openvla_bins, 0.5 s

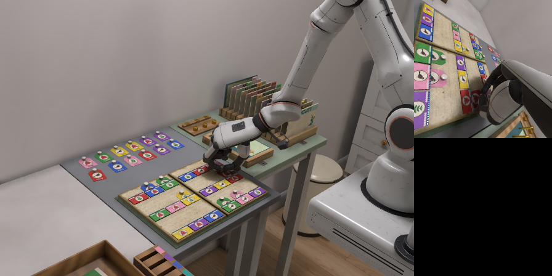R 44 101 1507, -23 76 61, -97 -13 -20, 0, tips 24 53 154, 26 81 156, 9 62 96, -14 57 85, -30 57 77. Base. Camera 825, 9 -87 -48

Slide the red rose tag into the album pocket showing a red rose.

135 131 125 127 139 134 0 128 126 129 127 131 129 128 129 124 128 130 125 128 129 126 128 128 128
